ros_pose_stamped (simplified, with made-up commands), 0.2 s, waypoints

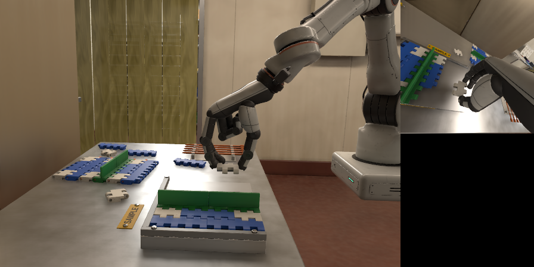R 573 374 91, 1 -1 -100, 96 -27 1, 38, tips 22 34 176, 34 99 179, 8 88 176, -14 61 79, -31 59 72. Base. Camera 605 1213 315, 4 -98 -19, -100 -5 2
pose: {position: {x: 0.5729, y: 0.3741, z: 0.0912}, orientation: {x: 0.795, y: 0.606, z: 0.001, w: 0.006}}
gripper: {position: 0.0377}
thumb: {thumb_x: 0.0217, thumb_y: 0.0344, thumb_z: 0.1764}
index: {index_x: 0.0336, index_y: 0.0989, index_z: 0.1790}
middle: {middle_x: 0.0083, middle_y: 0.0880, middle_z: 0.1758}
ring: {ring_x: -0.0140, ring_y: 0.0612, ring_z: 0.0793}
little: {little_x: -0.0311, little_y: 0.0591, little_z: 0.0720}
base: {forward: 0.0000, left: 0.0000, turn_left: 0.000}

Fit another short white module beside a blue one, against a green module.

pose: {position: {x: 0.5433, y: 0.4267, z: 0.0820}, orientation: {x: 0.793, y: 0.610, z: -0.003, w: 0.001}}
gripper: {position: 0.0222}
thumb: {thumb_x: 0.0244, thumb_y: 0.0472, thumb_z: 0.1741}
index: {index_x: 0.0318, index_y: 0.0852, index_z: 0.1761}
middle: {middle_x: 0.0082, middle_y: 0.0879, middle_z: 0.1758}
ring: {ring_x: -0.0142, ring_y: 0.0616, ring_z: 0.0789}
little: {little_x: -0.0305, little_y: 0.0591, little_z: 0.0720}
base: {forward: -0.0001, left: -0.0001, turn_left: 0.000}
